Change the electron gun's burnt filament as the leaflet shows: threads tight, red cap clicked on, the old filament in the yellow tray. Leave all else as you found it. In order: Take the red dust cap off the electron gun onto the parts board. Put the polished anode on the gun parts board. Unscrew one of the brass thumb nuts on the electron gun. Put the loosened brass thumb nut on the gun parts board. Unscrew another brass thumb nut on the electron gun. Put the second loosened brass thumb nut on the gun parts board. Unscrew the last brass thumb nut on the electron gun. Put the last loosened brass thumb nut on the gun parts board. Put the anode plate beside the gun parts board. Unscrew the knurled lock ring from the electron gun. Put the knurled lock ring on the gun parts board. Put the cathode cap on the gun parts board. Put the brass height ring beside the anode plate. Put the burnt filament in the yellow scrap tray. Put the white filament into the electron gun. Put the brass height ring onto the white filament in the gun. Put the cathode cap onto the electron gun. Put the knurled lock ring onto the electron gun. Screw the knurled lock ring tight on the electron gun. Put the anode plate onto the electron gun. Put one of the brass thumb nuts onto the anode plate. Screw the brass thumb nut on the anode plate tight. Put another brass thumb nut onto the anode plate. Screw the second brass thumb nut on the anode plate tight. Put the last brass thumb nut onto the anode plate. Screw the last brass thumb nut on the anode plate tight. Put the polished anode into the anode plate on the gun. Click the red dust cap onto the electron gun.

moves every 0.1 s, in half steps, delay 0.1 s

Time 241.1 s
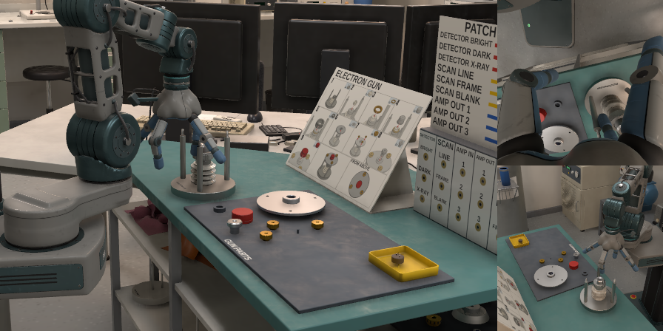C517 R458629683500600500557500582104t500440658i624500638m500562658r376500638e421541626

R519470533t500512500m500488500
R524480549t500512500m500488500
R531490558t500512500m500488500
R533498560t500505500m500489500
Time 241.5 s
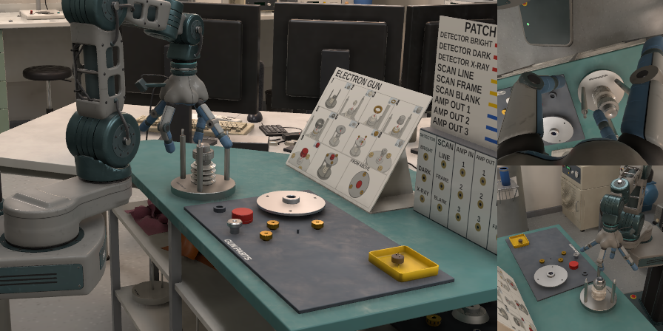C517 R462623691500600500557501582075t500454658i624500638m500548658r376500638e424540631

R531500560t500505500m500495500
R529502557t500501500m500499500
R524506549t500506499i499500501m500493498r501500501
R522510540t500501500i500500499m500499500r500500499
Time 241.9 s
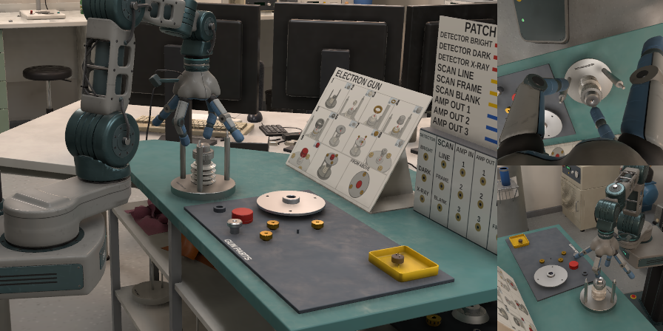C517 R469624703499600499557501582063t500460657i624500638m500542658r376500638e431541643

R516516529502494498500t500506499i499500501m500490498r501500501
R511520520502488498500t500499501i501500499m500501501r499500499
R505524509500484500500
R502524502500482500500
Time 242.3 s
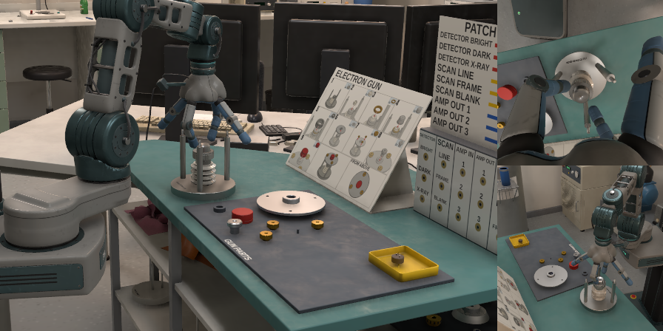C517 R472627709500600500552500585054t500463657i624500638m500536657r376500638e435543649

R500526500500480500500
R500524500502480500500
R500520498502484500500
R500516498500488500500
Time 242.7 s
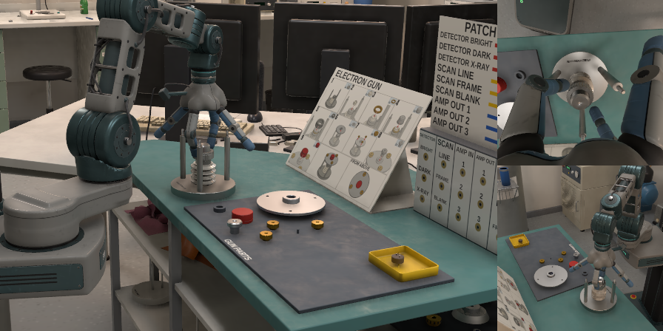C517 R472633709500600500540500592058t500462658i625500638m500539658r376500638e436544651

R500508500500492498500
hold
hold
hold
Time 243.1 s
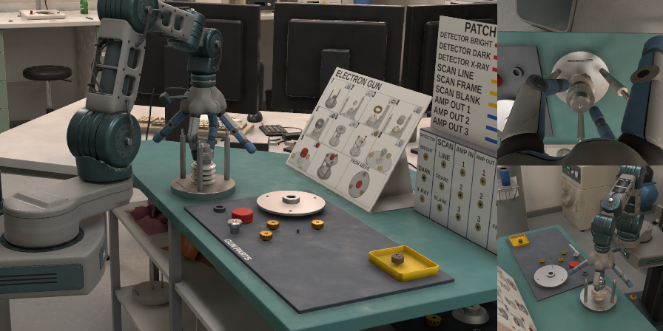C517 R472634709500600500535500594058t500462658i625500638m500539658r376500638e437544651

hold
Rt500511500m500488500
Rt500506498i499500501m500493498r501500501
Rt500505500m500496500r501500500
R500500500500502502500t500505498m500494498
R500500500500506500500t500512496i497500502m500483494r503500503
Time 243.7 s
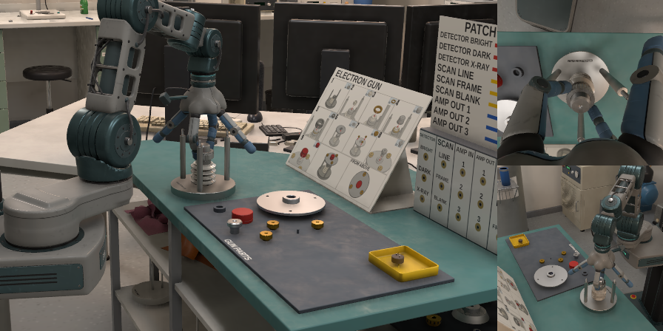C517 R472634709500600500535500593049t500467658i624500638m500534658r376500638e437544651

R500500500500512500500t500519492i494500505m500473488r505500505
R500500500500526500500t500520492i493500506m500471487r507500505
R500498500500540500500t500519492i493500505r507500505
R500498500500546500500i493500505r507500505
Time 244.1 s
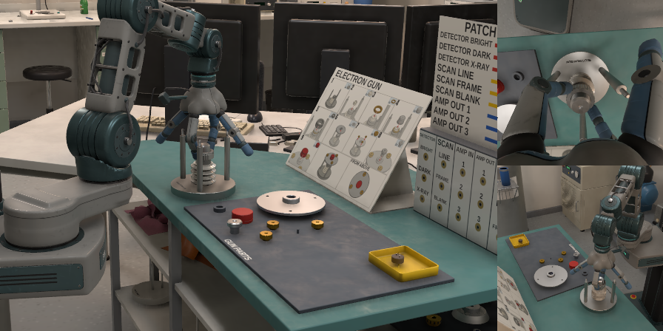C517 R472634709500600500545500590045t500469657i619500642m500532657r381500642e437544651

R500498500500546500500i493500505r507500505
R500498500500538500500i493500505r507500505
R500498500500530500500i493500505r507500505
R500498500500518500500i493500504r507500504
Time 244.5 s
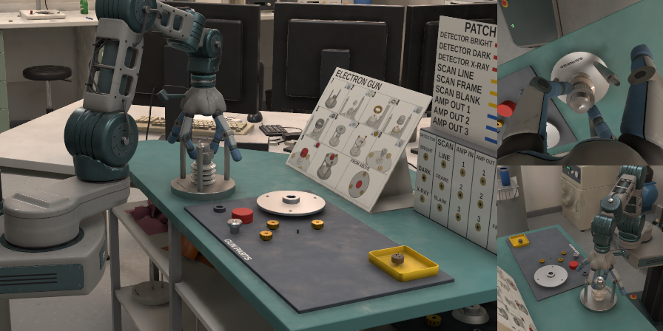C517 R472634709500600500570500572044t500469657i611500648m500532657r389500648e436544652

Ri493500504r507500504
Ri493500504r508500504
Ri493500504r507500504
hold
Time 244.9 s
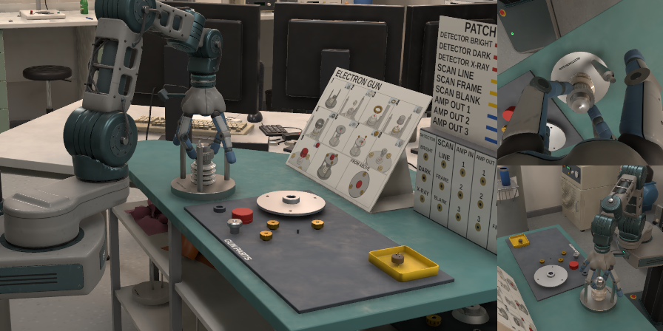C517 R472634709500600500575500567044t500469657i603500653m500532657r397500653e435544652

Rt500509497i499500500m500486495r501500500
Rt500501500i504500498m500501500r496500498
Rt500498500m500502500
Rt500496500m500504500
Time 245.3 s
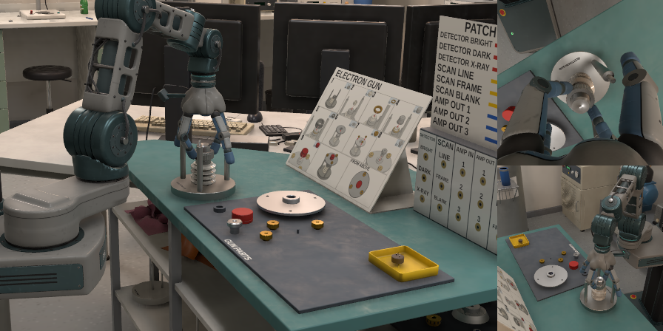C517 R472634709500600500575500567046t500468657i600500655m500533657r400500654e435544652

Rt500494500i507500496m500505500r493500496
Rt500494500i513500492m500505500r486500491
Rt500496500i514500491m500503500r486500490
Rt500499500i512500491r487500490
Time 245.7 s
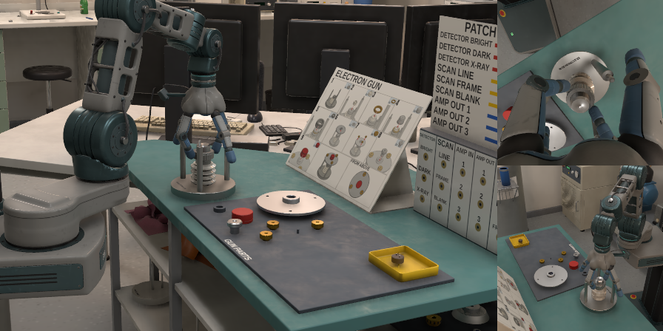C517 R472634709500600500575500566057t500462657i608500651m500538658r392500650e435544652

R500492498500490500500i508500494r490500493
R500480498500472500500i506500495r495500496
R500460500500458500500i505500495r496500497
R500442500500454500500i504500496r498500498
